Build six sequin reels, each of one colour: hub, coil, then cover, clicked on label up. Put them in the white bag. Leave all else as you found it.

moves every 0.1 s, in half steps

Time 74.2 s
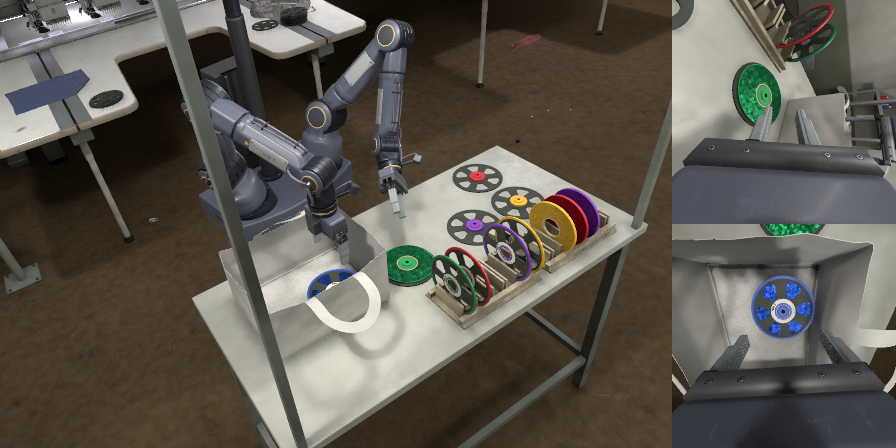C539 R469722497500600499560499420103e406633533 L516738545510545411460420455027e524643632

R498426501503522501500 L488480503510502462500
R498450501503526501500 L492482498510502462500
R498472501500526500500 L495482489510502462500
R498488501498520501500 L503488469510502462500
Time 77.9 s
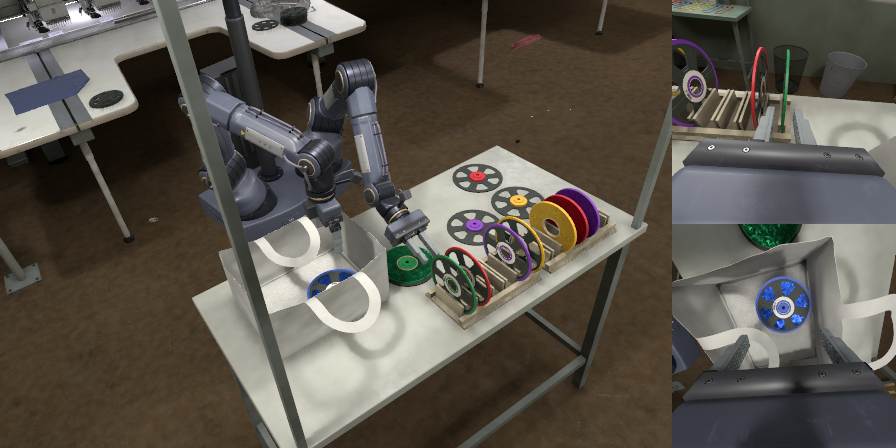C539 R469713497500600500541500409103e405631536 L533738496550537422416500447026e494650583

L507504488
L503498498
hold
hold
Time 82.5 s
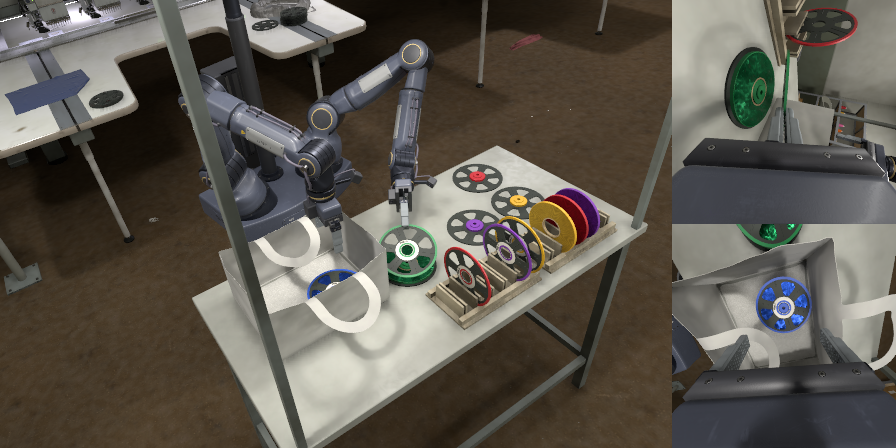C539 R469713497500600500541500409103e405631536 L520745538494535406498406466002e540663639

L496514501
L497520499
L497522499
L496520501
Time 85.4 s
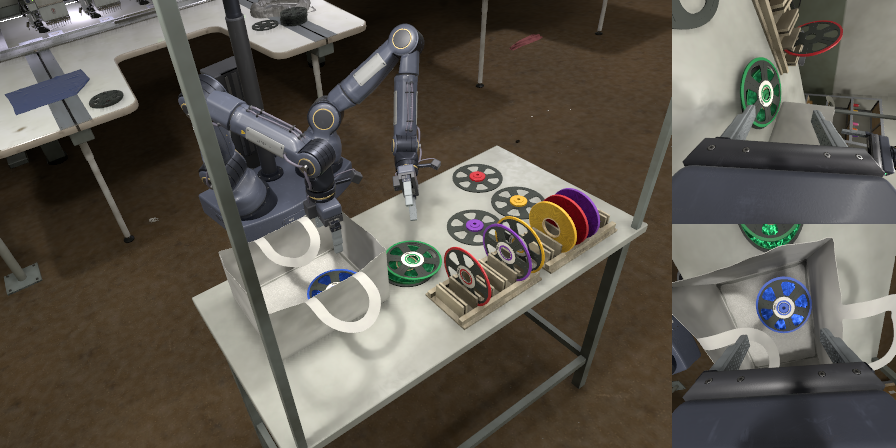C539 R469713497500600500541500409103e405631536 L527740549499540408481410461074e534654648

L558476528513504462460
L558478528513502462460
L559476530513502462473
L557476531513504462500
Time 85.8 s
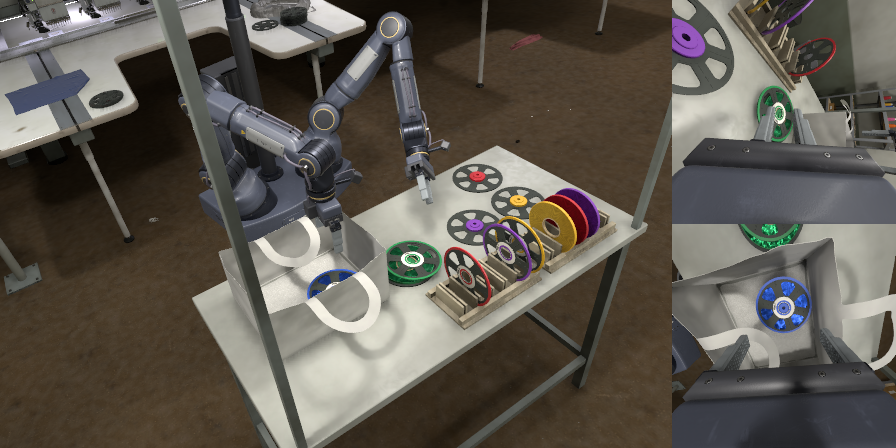C539 R469713497500600500541500409103e405631536 L538736554507547412460420455025e526646652

L557476531513504462500
L556478530513504462500
L558476528512502461500
L559476530512502461500
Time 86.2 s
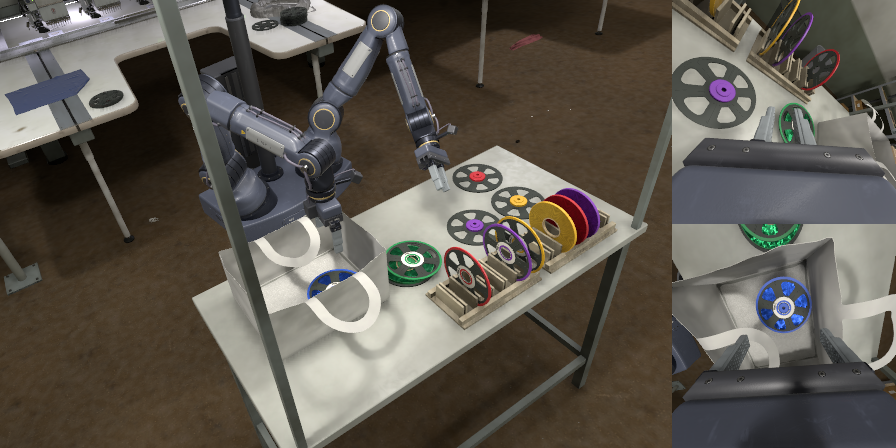C539 R469713497500600500541500409103e405631536 L552731561520551416437441449026e520640655

L559474530513504462500
L559474530513504462500
L557474531513502462500
L559472530512502461500
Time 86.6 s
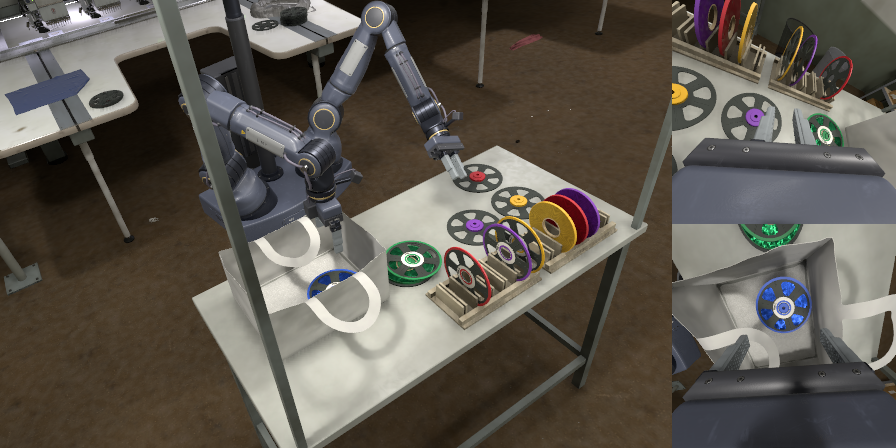C539 R469713497500600500541500409103e405631536 L564726568532552421423466446026e515637656

L556472530513504462500
L556474530513504462500
L553474529513502465500
L546476525510502469500
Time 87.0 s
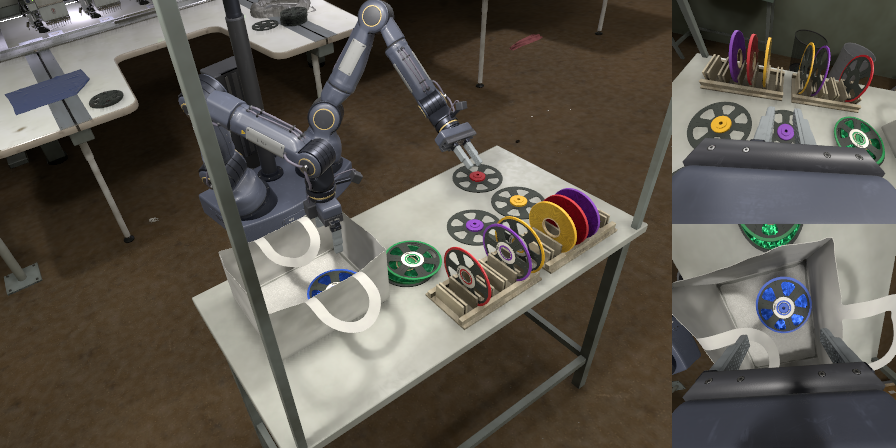C539 R469713497500600500541500409103e405631536 L575721573542549424416489447026e513635656

L530484516507502478500
L518490509504500488500
L508494504501500494500
hold
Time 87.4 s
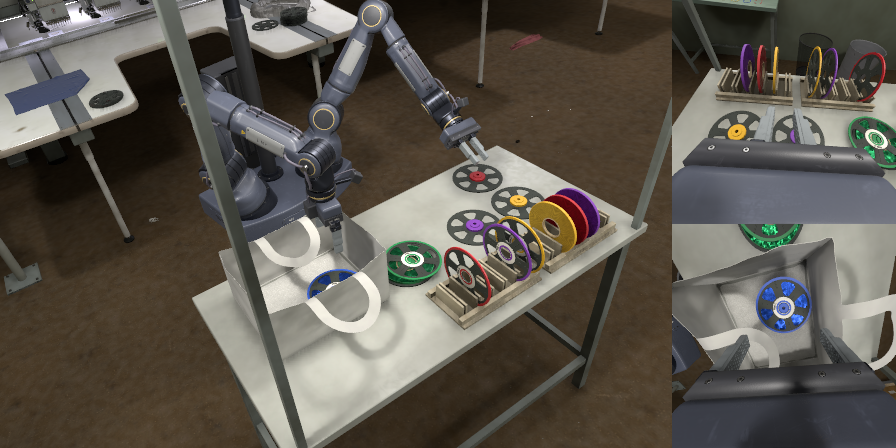C539 R469713497500600500541500409103e405631536 L580719575547547425415500447026e512635656

hold
hold
B500502500
B502510500
B504521501
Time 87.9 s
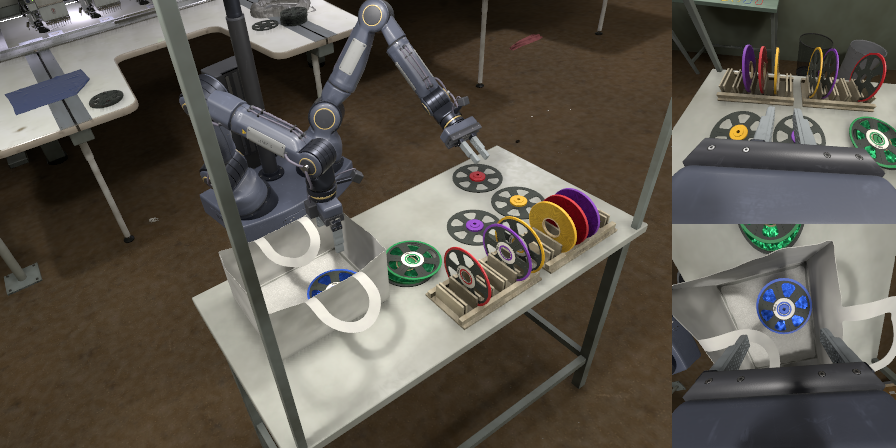C539 R470713498500600500541500409103e406631537 L581719576547547425415500447026e514635657

B507533501
L503502505 B509543501
B511552501
B512558501
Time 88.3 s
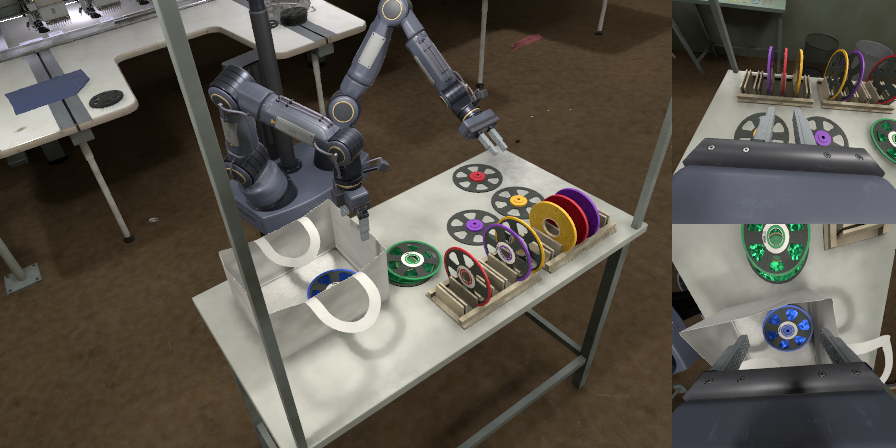C539 R488713508500600500541500409103e421631545 L598719586547547425415500447026e528635665

B513565501
B514566502
B514569502
B514567502
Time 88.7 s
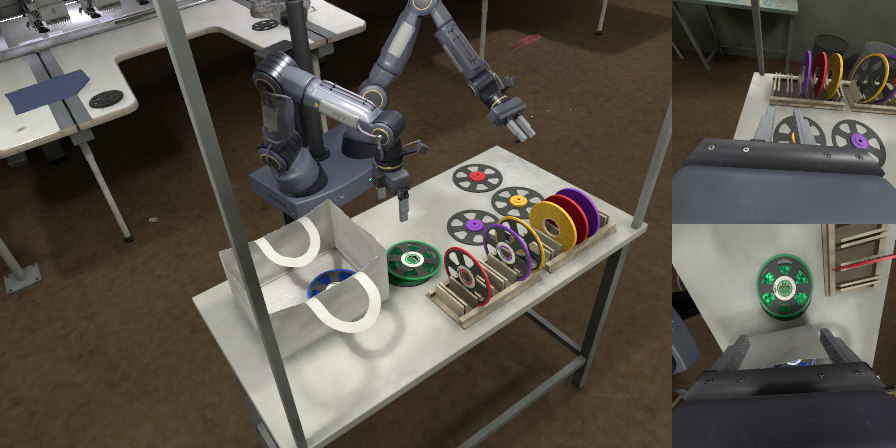C539 R513713522500600500542500409103e445631559 L623719601547547425416500446026e552635680

B513564501
B512559501
B511552501
B509543501
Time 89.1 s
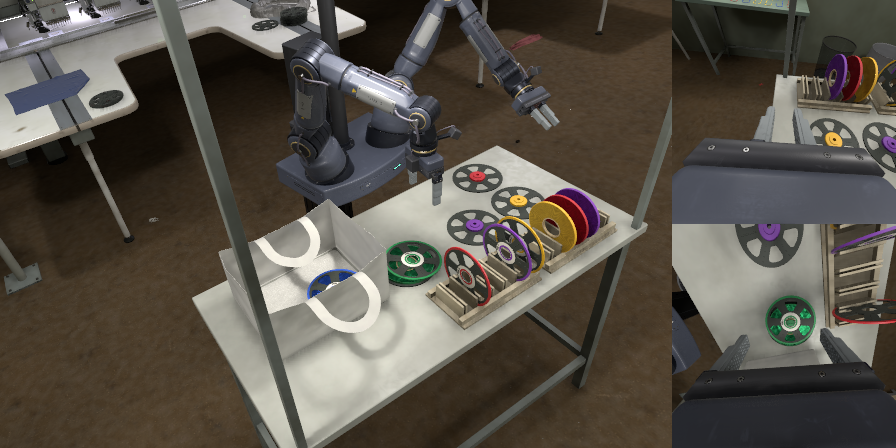C539 R535713535500600500542500409103e467631572 L644719614547547426416500446026e574635693

B507533501
B504522501
B502510501
hold
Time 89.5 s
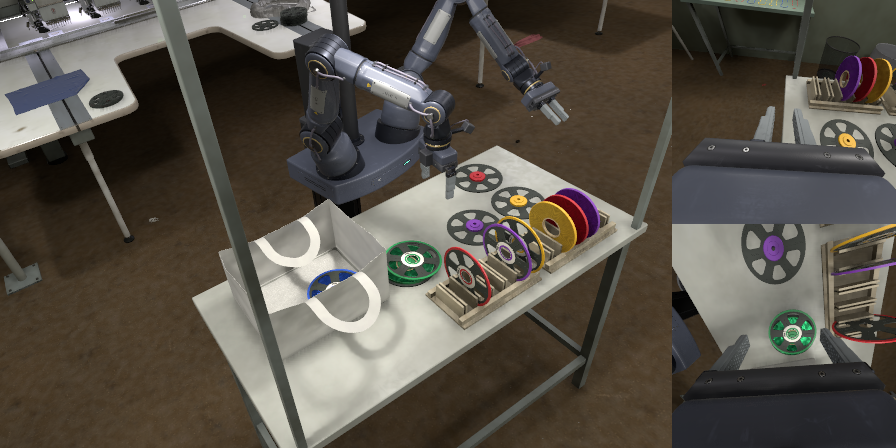C539 R542713539500600500542500409103e476631577 L651719619548547426416500446026e582635699

hold
hold
hold
hold
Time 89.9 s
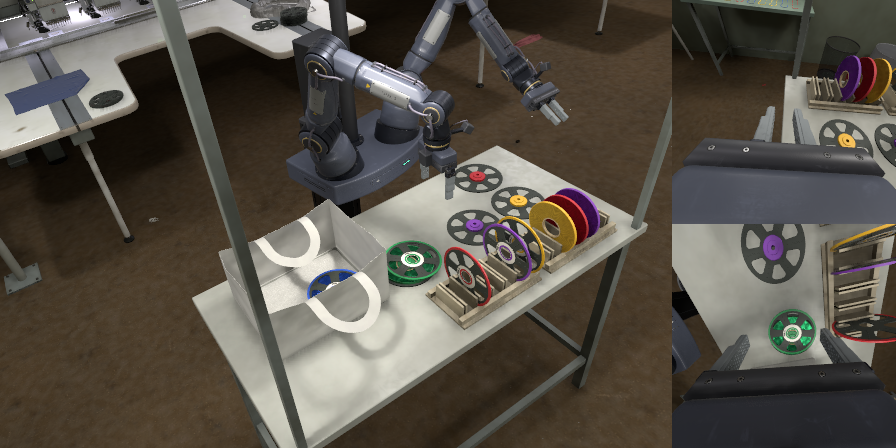C539 R541713539500600500542500409103e476631577 L651719618548547426416500446026e582635699

hold
hold
R489498495500504500460 L507496496499500498500
R481500489500508500460 L515494487496500498500
R464506476500516500460 L525492469492500496500
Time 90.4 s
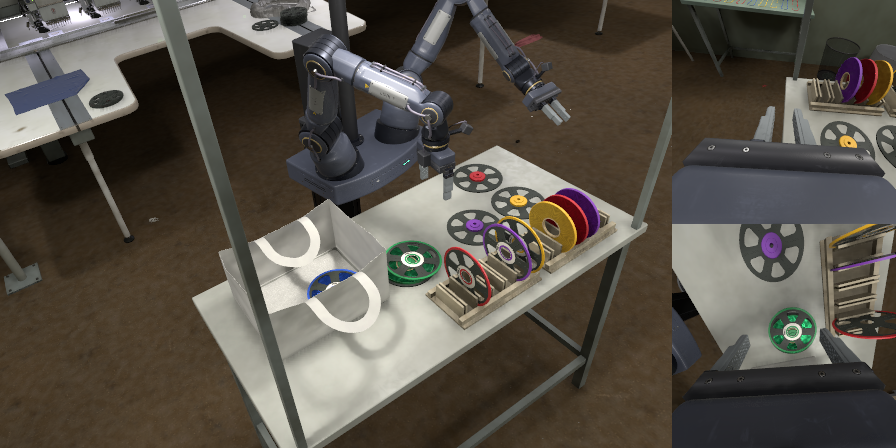C539 R540713538500600500541500409102e476631577 L652719618548546425416500446026e584636698

R452516465500524500460 L524492450491502494500
R448538463500530500472 L505502432491502494500
R452562468500534500500 L480514420494500494500
R459582475500536500500 L453526413
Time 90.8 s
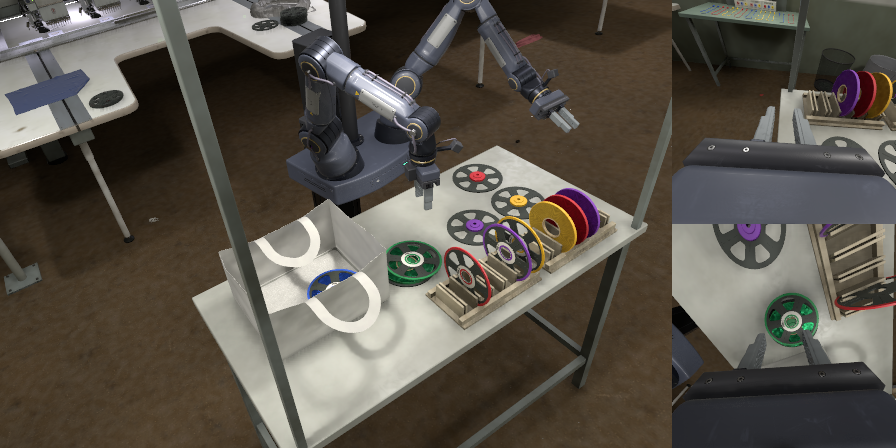C539 R532719532500600500524500403052e473631575 L655719606549540422415500447026e590640691

R465592477500536500500 L440530410499500498500
R468598478500536500500 L434534409
R471594479499534498500 L435534411499500498500
R473588482499532498500 L435534411
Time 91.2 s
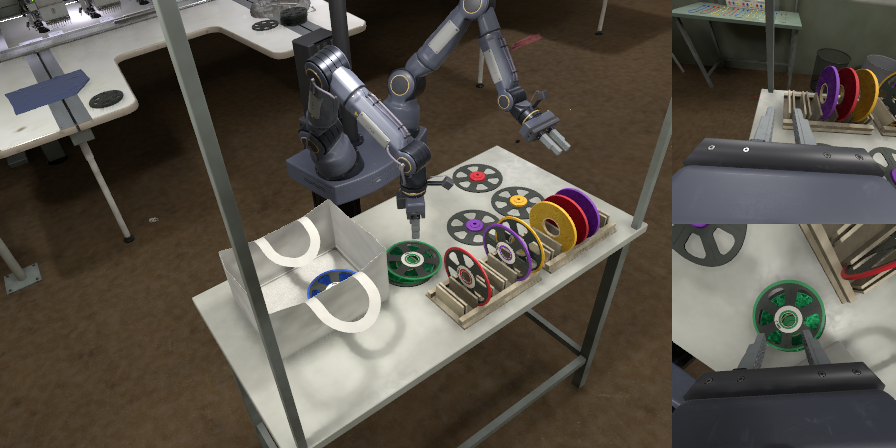C539 R524741526500600500495500400052e477636569 L641727585549539422415500447026e592642674

R476576485500528500500 L436532413
R482554491500520500500 L438532416
R489530495500512500500 L443530423497498499500
R494510499 L456520443
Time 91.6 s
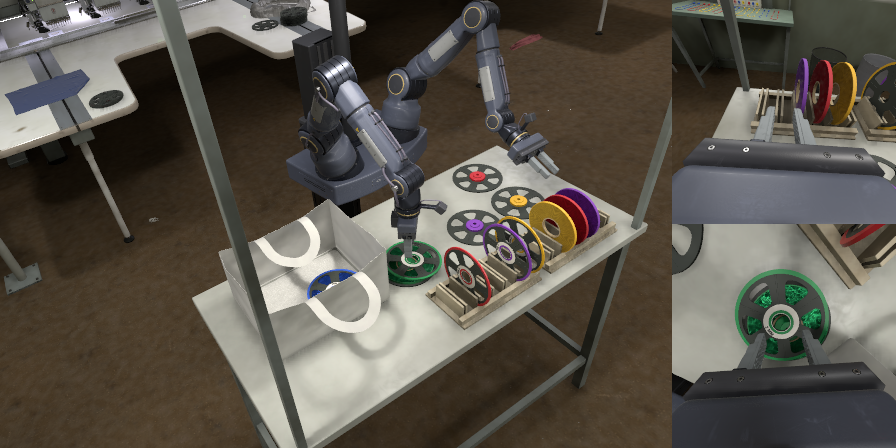C539 R520752524500600500480500402052e481640565 L630733569549538422415501447026e591646655

L473512463
L487504485
L495502496
hold
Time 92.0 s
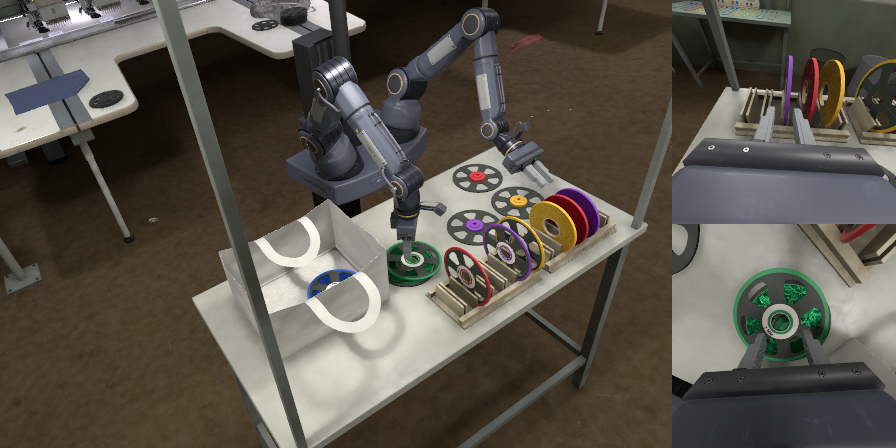C539 R520753523500600500479500402052e481640565 L625736562550537422416500446026e589648650

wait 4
L499498503
hold
L499498503
hold
hold
R501506502500500500540
R502514503500498500540
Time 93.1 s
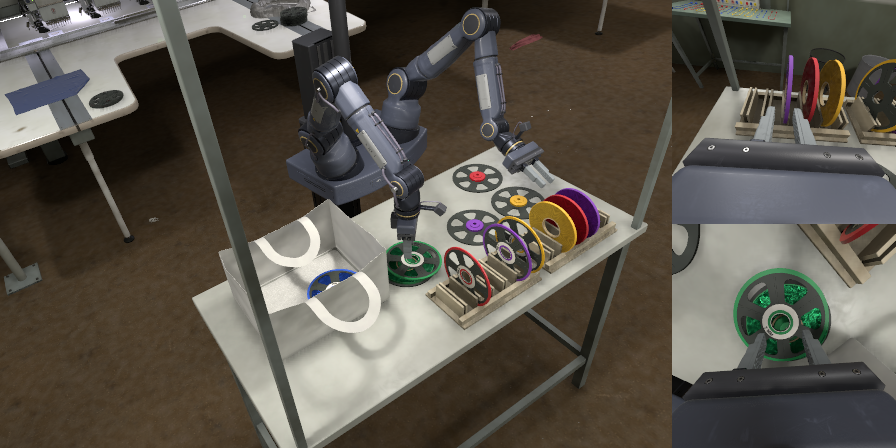C539 R520754523500600500480500402052e481640564 L625736562550537422416500446026e589648650

R505522504500498500540
R505526504499498498540
R505528504499498498533
R505530504500498500500
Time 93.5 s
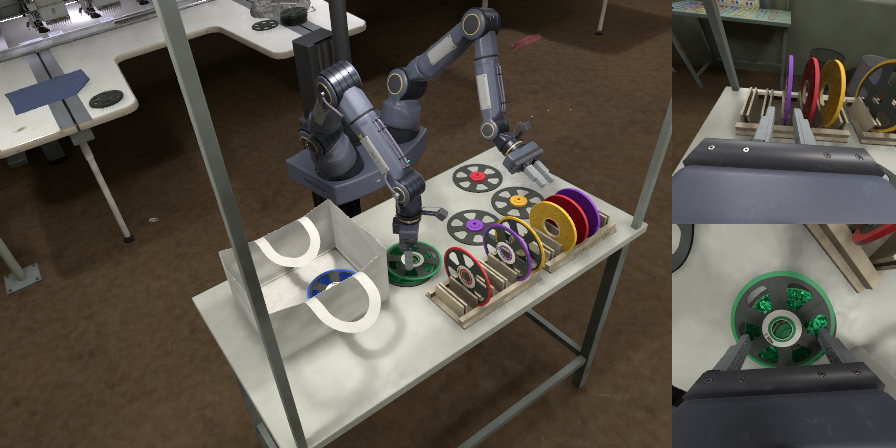C539 R521759524500600500481500402105e483643562 L625736562550537422416500446026e589648650

R505526504500498500500
R502520503
R499512503
R498506501500500500479
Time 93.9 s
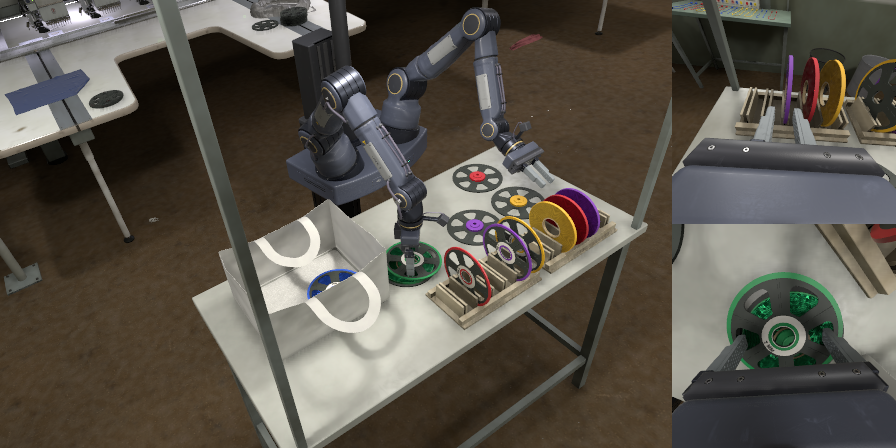C539 R522764524500600500482500402109e486645560 L625736562550537422416500446026e589648650

R500504500
hold
R499500503
hold
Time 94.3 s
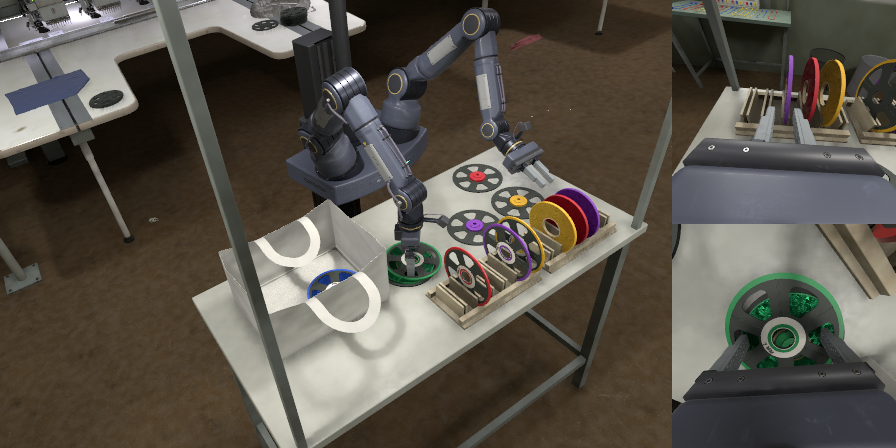C539 R522764524500600500482500402104e486646560 L625736562550537422416500446026e589648650

hold
hold
R498496501
R497492499
R491492497500498500506
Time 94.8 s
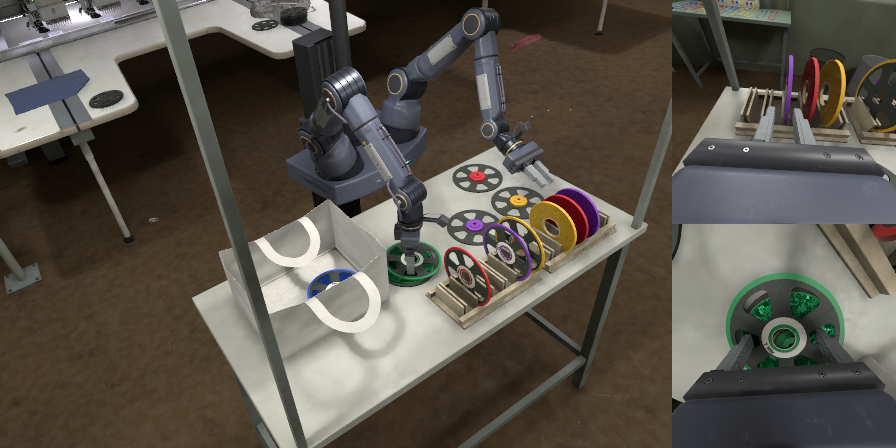C539 R522764524500600500482500402091e486645560 L625736562550537422416500446026e589648650

R483494492
R478498493
R478500493
R488502496
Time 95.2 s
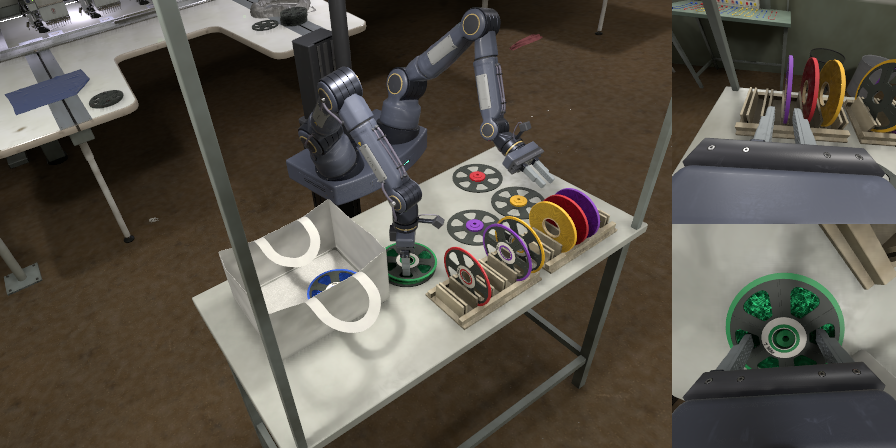C539 R519764523500600500483501401091e483645560 L625736562550537422416500446026e589648650

R494504499498500501512
hold
R498502501
hold
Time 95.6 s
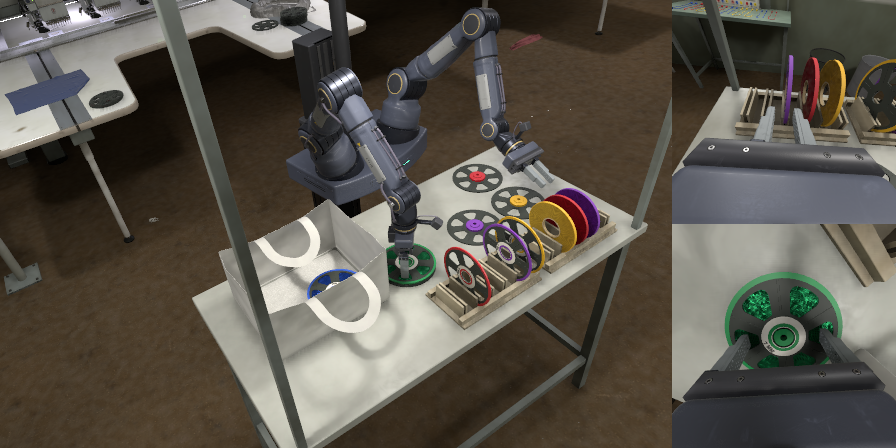C539 R518764522500600500483500401101e483645559 L625736562550537422416500446026e589648650

hold
R499492503
R499484503500500500460
R498472501500500500460
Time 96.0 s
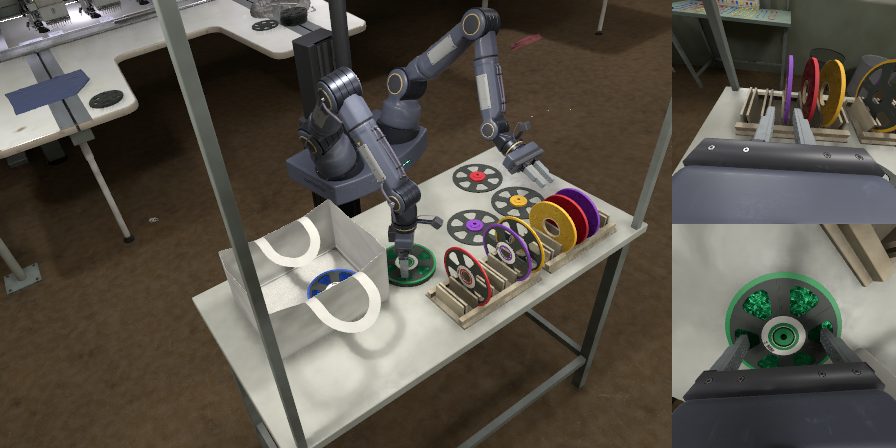C539 R518763522500600500483500402103e483645560 L625736562550537422416500446026e589648650

R498464501499500498460
R498464504
R498472504
R498486501501500502460
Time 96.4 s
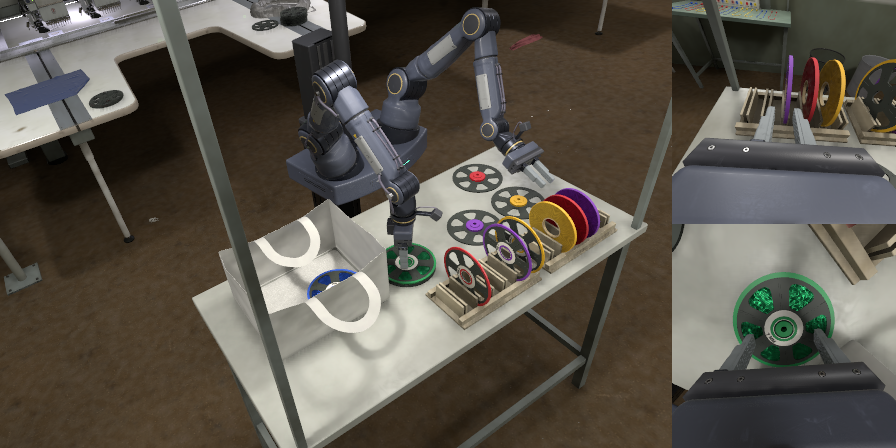C539 R517757522500600499483499402078e480641563 L625736562550537422416500446026e589648650

R498496501
hold
hold
hold
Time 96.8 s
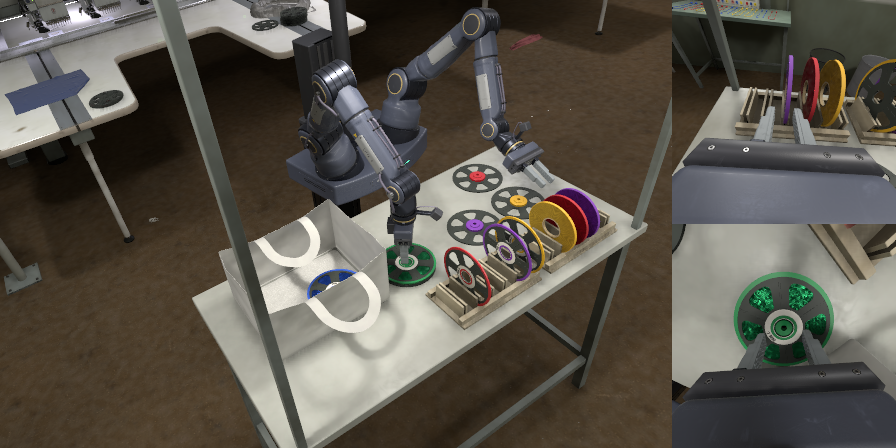C539 R517756522500600500483500402052e480641563 L625736562550537422416500446026e589648650

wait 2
R500512500
R500528500
R501540502
R501540502
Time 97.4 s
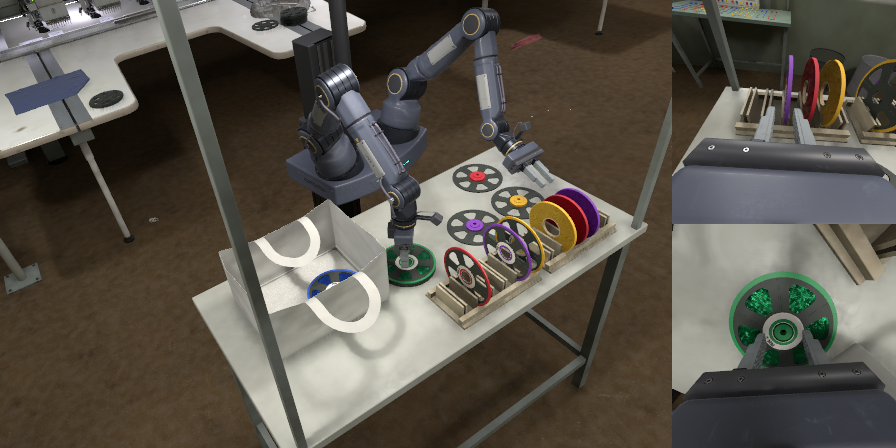C539 R517762522500600500483500402052e482644560 L625736562550537422416500446026e589648650

R501534502499500498500
R499528503
R499530503 L500500500
R499528503
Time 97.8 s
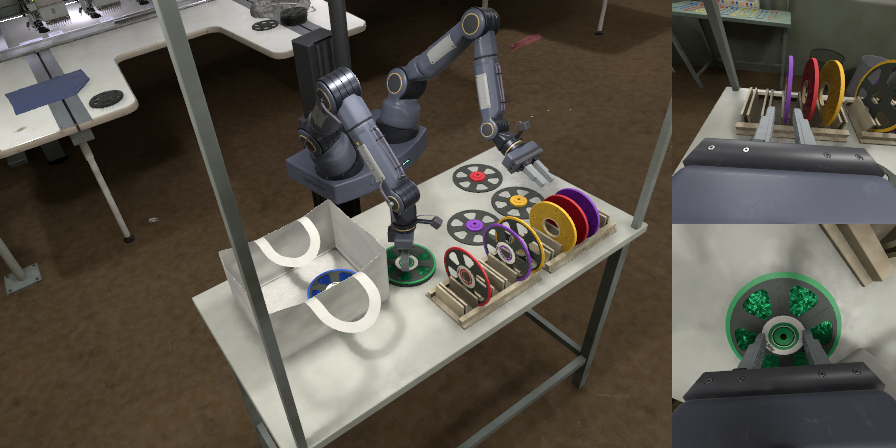C539 R518764522500600500483500402052e483645559 L625736563550537422416500446026e590648650

R498512501
R498494501
R499474503
R499460503499500498540
